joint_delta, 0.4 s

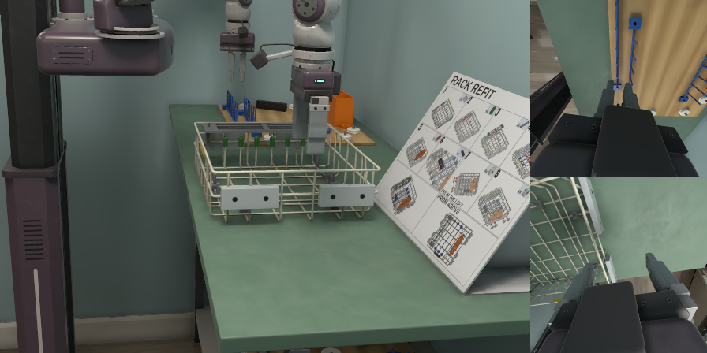R joints 40 27 32 93 0 28 -41, 356 -436 173, 0 0 -100, 0 -100 0, 94. L joints 32 24 38 98 3 19 44, 353 369 141, 0 -2 -100, 98 -18 1, 19. Torso joints 880. Base. Camera 70 -1498 459, 19 93 -31, 98 -18 4

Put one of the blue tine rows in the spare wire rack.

R500501500499499500501500 L570600492410471491562500 B500500500
